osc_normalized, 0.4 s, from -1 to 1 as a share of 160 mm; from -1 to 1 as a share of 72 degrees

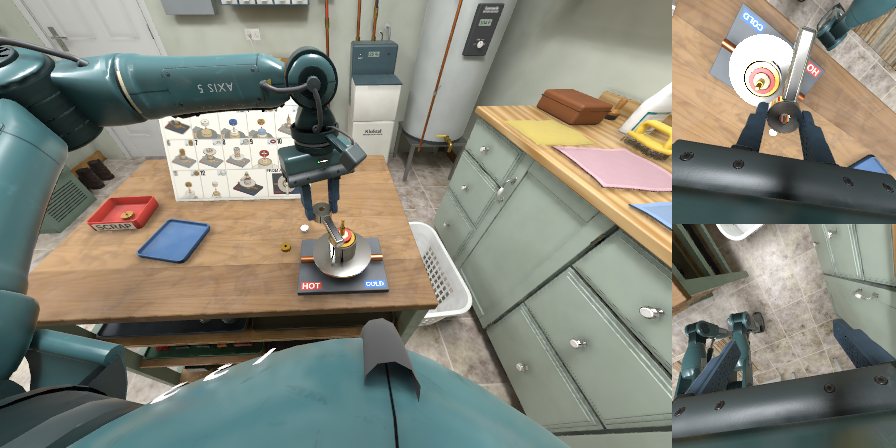R 311 -438 256, 0 0 -100, 0 -100 0, 110. L 416 94 184, -7 -3 -100, -57 82 1, 37. Base. Head 10 46. Camera 109 14 469, 69 12 -72, 17 -99 0

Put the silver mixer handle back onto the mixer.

[0.000, 0.000, 0.000, 0.000, 0.000, 0.000, -1.00, 0.029, -0.214, 0.022, -0.006, 0.010, 0.083, 0.51, 0.000, 0.000, 0.000, 0.000, 0.000]
